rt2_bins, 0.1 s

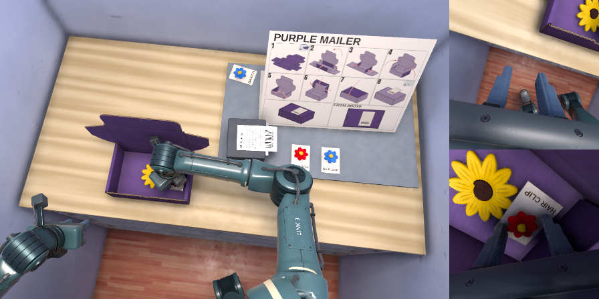R 470 -125 24, 1 1 -100, 32 -95 -1, 49. L 425 136 149, 30 -16 -94, -44 -90 2, 33. Base. Camera 193 -166 1026, 29 -12 -95, -40 -91 -1

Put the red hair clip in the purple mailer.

0 128 128 128 128 128 128 127 128 128 128 128 128 128 178 128 128 128
